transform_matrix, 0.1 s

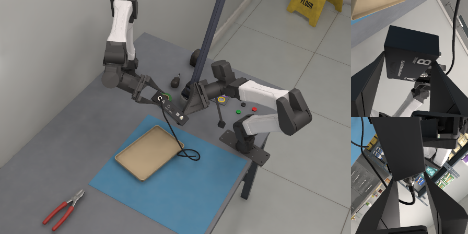R 246 21 221, -37 89 -27, -78 -15 60, 42. L 182 95 142, 81 -54 -22, 50 45 74, 74. Camera 1170 733 1395, -56 -38 -74, -62 79 6
right matrix: -0.498 -0.783 -0.372 0.246 -0.435 -0.146 0.889 0.021 -0.750 0.604 -0.268 0.221; gripper: 0.042
left matrix: 0.295 0.502 0.813 0.182 0.712 0.452 -0.537 0.095 -0.637 0.737 -0.225 0.142; gripper: 0.074

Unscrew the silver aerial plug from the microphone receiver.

right matrix: -0.499 -0.834 -0.234 0.243 -0.457 0.023 0.889 0.017 -0.737 0.551 -0.393 0.222
left matrix: 0.294 0.502 0.813 0.182 0.712 0.453 -0.537 0.095 -0.638 0.737 -0.224 0.142; gripper: 0.069
